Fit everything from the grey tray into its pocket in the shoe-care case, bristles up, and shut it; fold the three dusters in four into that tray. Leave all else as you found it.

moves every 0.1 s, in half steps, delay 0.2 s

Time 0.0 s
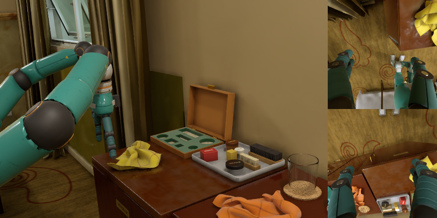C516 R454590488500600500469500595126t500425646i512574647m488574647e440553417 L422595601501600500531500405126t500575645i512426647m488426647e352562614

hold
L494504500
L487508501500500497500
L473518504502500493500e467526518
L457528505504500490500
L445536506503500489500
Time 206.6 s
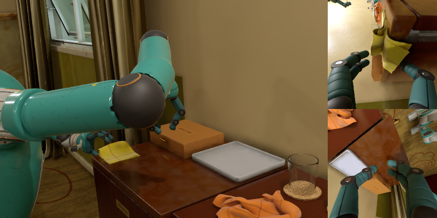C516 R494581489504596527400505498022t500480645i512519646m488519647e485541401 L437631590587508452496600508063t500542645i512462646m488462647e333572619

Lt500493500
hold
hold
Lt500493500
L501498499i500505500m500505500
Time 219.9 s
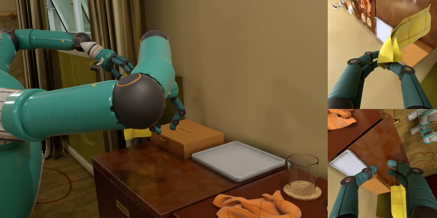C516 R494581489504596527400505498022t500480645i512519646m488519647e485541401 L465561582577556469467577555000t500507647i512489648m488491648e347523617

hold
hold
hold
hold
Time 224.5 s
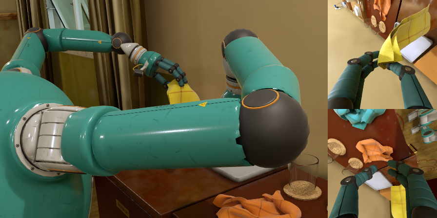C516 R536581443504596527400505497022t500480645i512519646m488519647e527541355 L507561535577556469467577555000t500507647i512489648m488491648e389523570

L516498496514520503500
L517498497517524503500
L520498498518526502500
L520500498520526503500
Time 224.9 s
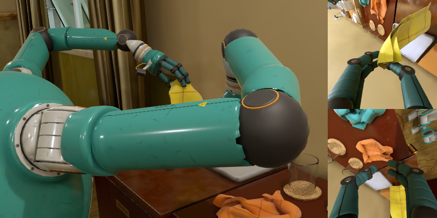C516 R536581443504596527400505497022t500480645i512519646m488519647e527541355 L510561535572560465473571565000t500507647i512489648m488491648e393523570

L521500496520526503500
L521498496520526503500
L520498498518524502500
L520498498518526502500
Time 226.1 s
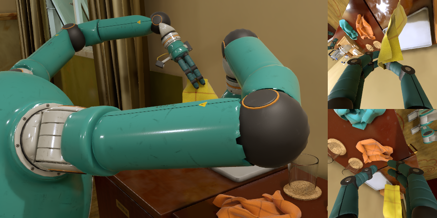C516 R536581443504596527400505497022t500480645i512519646m488519647e527541355 L522561533546579460515537592000t500507647i512489648m488491648e421522566

L518506496514528492500
L518508496513528490500
L517508495513528490500
L518508496514526489500
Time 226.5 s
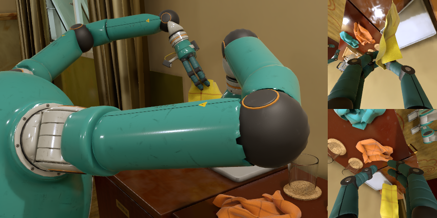C516 R536581443504596527400505497022t500480645i512519646m488519647e527541355 L526562532541583461537523590000t500507647i512489648m488491647e428523563

L518508496514526489500
L517506497513528490500
L516508496513528490500
L518508496513526490500e520502489
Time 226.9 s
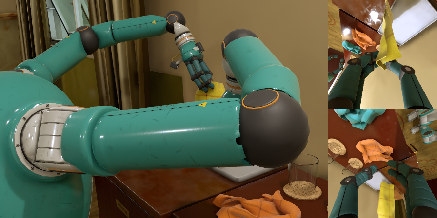C516 R536581443504596527400505497022t500480645i512519646m488519647e527541355 L530563531539584462556511582000t500507647i512489648m488491648e433525562

L518508496514526489500e521500488
L517506495514528489500
L517506495513528490500
L516510496513526490500
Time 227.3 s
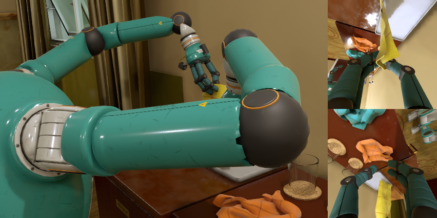C516 R536581443504596527400505497022t500480645i512519646m488519647e527541355 L534565530538585462572499569000t500507647i512489648m488491648e437526559

L516506496511524492500
L511504497509518494500
L507504499506510494500
L503502500503504497500
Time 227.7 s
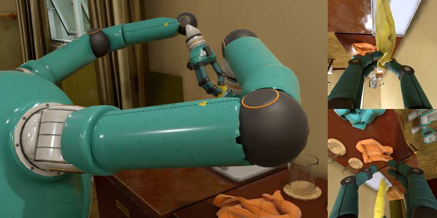C516 R536581443504596527400505497022t500480645i512519646m488519647e527541355 L537567529536586463583488554000t500505646i512492647m488492647e442527557

hold
hold
hold
hold
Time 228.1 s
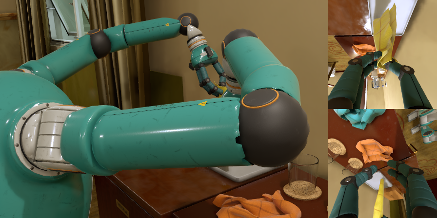C516 R536581443504596527400505497022t500480645i512519646m488519647e527541355 L538567529536586463585486551000t500505646i512492647m488492647e443528556

hold
hold
hold
hold
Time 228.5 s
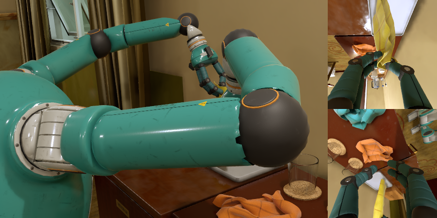C516 R536581443504596527400505497022t500480645i512519646m488519647e527541355 L538567529536586463585486551000t500505646i512492647m488492647e443528556

hold
hold
hold
hold
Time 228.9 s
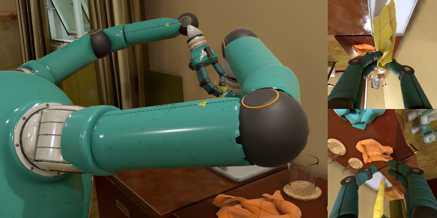C516 R536581443504596527400505497022t500480645i512519646m488519647e527541355 L538567529536586463585486551000t500505646i512492647m488492647e443528556

hold
hold
hold
hold
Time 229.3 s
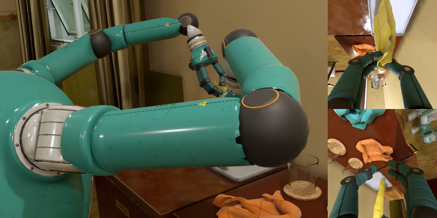C516 R536581443504596527400505497022t500480645i512519646m488519647e527541355 L538567529536586463585486551000t500505646i512492647m488492647e443528556

hold
hold
hold
hold
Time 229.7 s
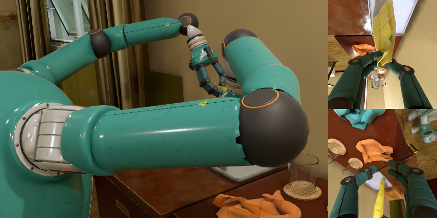C516 R536581443504596527400505497022t500480645i512519646m488519647e527541355 L538567529536586463585486551000t500505646i512492647m488492647e443528556

hold
hold
hold
hold
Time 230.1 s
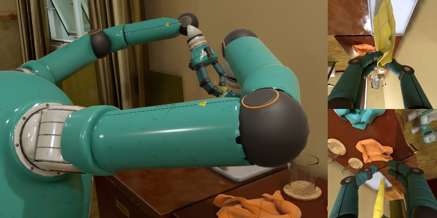C516 R536581443504596527400505497022t500480645i512519646m488519647e527541355 L538567529536586463585486551000t500505646i512492647m488492647e443528556

hold
hold
hold
hold
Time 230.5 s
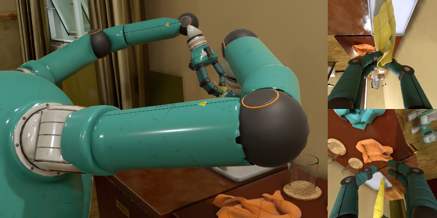C516 R536581443504596527400505497022t500480645i512519646m488519647e527541355 L538567529536586463585486551000t500505646i512492647m488492647e443528556

hold
hold
hold
hold
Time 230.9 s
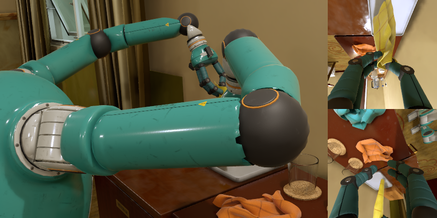C516 R536581443504596527400505497022t500480645i512519646m488519647e527541355 L538567529536586463585486551000t500505646i512492647m488491647e443528556

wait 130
L500500500500498500500
L499502499500494500500
L497502497500488500500
L496504496500484500500
L496504496500480500500
L497504497500478500500
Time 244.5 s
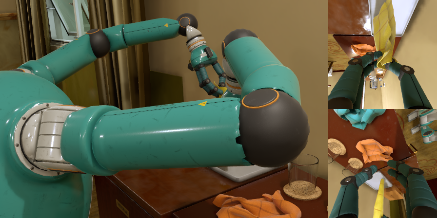C516 R536581443504596527400505497022t500480645i512519646m488519647e527541355 L537567529537586465583486554000t500505646i512492647m488491647e442527557

L497504494500478500500i500523487
L496504496500478500500
L496506496500478500500
L497506494500478500500
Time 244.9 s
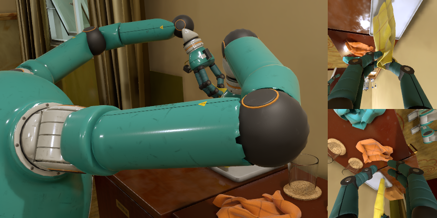C516 R536581443504596527400505497022t500480645i512519646m488519647e527541355 L537568528543586471573486567000t500505646i512492647m488491647e439525558

L500510497501482499500
L503516500501486499500
L507520502501492499500
L510522504501496499500
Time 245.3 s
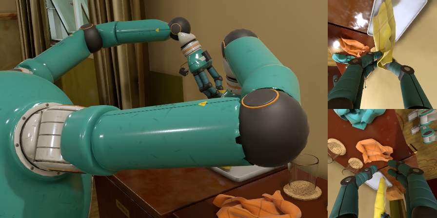C516 R536581443504596527400505497022t500480645i512519646m488519647e527541355 L536570527547586478562486578000t500505646i512492647m488491647e437523559

L517522509503498497500
L521520513504502496500
L524518513504504496500
L525518515506506497500
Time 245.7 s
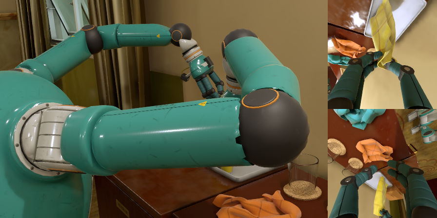C516 R536581443504596527400505497022t500480645i512519646m488519647e527541355 L539574528549585482558484580000t500505646i512492646m488491647e438524558

L527518516507506496500
L527518516506506494500
L527518516506506494500
L527520516506508494500
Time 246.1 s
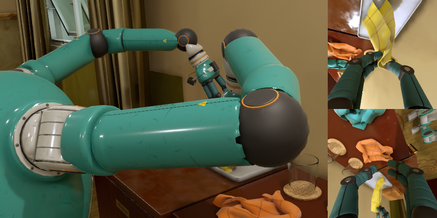C516 R536581443504596527400505497022t500480645i512519646m488519647e527541355 L544578531550585483561479577000t500505646i512492646m488491647e442528557

L528522517506510494500
L528522517507508493500
L528524517507508493500
L528522517507508493500
